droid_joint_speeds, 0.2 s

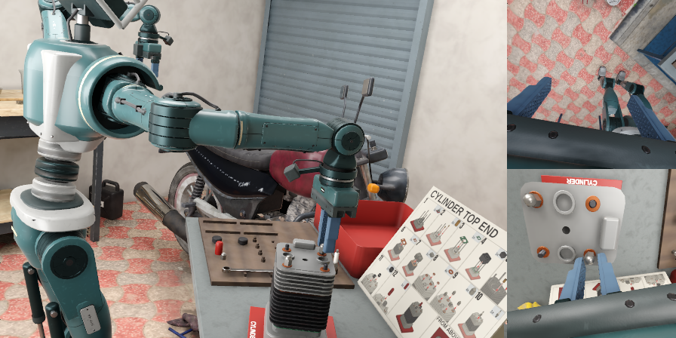R joints 75 99 -76 80 -87 90 1, 299 -656 206, 0 0 -100, 35 94 0, 19. L joints -9 120 26 112 123 -92 32, 356 348 371, 0 0 -100, 0 -100 0, 110. Torso joints 486. Base. Camera -396 -1345 592, 57 78 -26, 82 -56 12

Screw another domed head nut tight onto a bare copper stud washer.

[-0.01, 0.00, 0.01, 0.00, 0.00, 0.00, 0.11, 1.00, 0.00, 0.00, 0.00, 0.00, 0.00, 0.00, 0.00, 0.00, 0.000, 0.000, 0.000, 0.00]
